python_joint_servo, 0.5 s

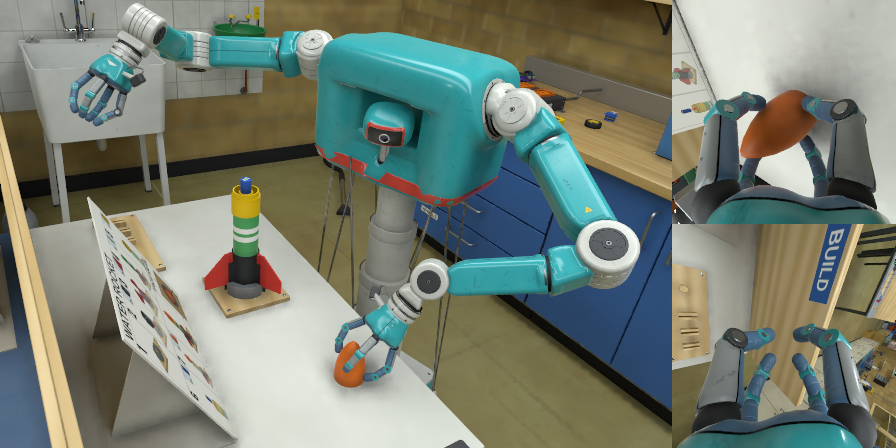R joints 57 68 -32 100 61 -79 84, 592 -379 1128, 66 -1 -76, 52 -72 46, 31, tips 0 -22 123, 22 0 123, 0 23 123, -22 0 123. L joints 30 60 -63 114 -150 44 -93, 432 241 796, 50 -30 -81, -85 -32 -41, 57, tips 0 34 124, 35 0 123, 0 -36 123, -36 0 124. Torso joints 484. Base. Camera 1067 689 1512, -67 -56 -48, -67 74 9
right.servo_j([0.989, 1.185, -0.561, 1.749, 1.060, -1.387, 1.473])
right.gripper.move(0.031)
right.move_thumb(0.000, -0.022, 0.123)
right.move_index(0.022, 0.000, 0.123)
right.move_middle(0.000, 0.023, 0.123)
right.move_ring(-0.022, 0.000, 0.123)
left.servo_j([0.527, 1.055, -1.095, 1.995, -2.621, 0.768, -1.625])
left.gripper.move(0.057)
left.move_thumb(0.000, 0.034, 0.124)
left.move_index(0.035, 0.000, 0.123)
left.move_middle(0.000, -0.036, 0.123)
left.move_ring(-0.036, 0.000, 0.124)
torso.move(0.484)
base.move(0.000, 0.000, 0.000)

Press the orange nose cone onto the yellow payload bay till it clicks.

left.servo_j([0.556, 1.072, -1.080, 2.053, -2.593, 0.822, -1.611])
left.gripper.move(0.034)
left.move_thumb(0.000, 0.021, 0.120)
left.move_index(0.017, 0.000, 0.118)
left.move_middle(0.000, -0.017, 0.117)
left.move_ring(-0.017, 0.000, 0.117)
